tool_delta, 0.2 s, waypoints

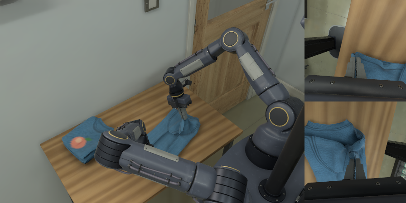R 130 1013 949, 28 93 -25, 71 -37 -60, 3. L -28 1059 679, 28 93 -25, -71 38 60, 2. Base. Camera 1105, -2 69 72, 100 2 0

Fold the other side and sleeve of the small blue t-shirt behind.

R500483507495501500501 L500506502505500500501 B500500500
